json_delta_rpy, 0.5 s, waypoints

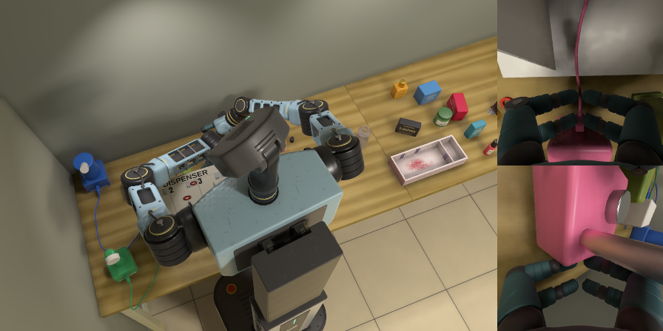R 554 -24 37, 12 71 -70, -1 70 71, 6, tips 19 -10 109, 19 12 109, -19 10 109, -19 -10 109. L 405 -1 20, -5 1 -100, 18 98 0, 3, tips 19 10 109, 19 -10 109, -19 -10 109, -19 11 109. Base. Camera -298 184 1472, 42 -18 -89, -45 -89 -3

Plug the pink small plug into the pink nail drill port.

{"right": {"position": {"x": -3.0, "y": 1.3, "z": 0.2}, "rotation": {"roll": -0.2, "pitch": -0.4, "yaw": 0.0}, "thumb": {"thumb_x": 0.0, "thumb_y": -0.2, "thumb_z": 0.1}, "index": {"index_x": 0.0, "index_y": -0.4, "index_z": 1.4}, "middle": {"middle_x": 0.0, "middle_y": 0.2, "middle_z": 0.2}, "ring": {"ring_x": 0.0, "ring_y": -0.2, "ring_z": 0.2}}, "left": {"position": {"x": -4.9, "y": 0.6, "z": 0.4}, "rotation": {"roll": 0.0, "pitch": 0.2, "yaw": 0.0}, "index": {"index_x": 0.0, "index_y": -0.2, "index_z": 0.1}, "middle": {"middle_x": 0.0, "middle_y": 21.9, "middle_z": -23.6}, "ring": {"ring_x": 0.0, "ring_y": -21.9, "ring_z": -23.6}}, "base": {"forward": -0.5, "left": 0.2, "turn_left": 0.0}}
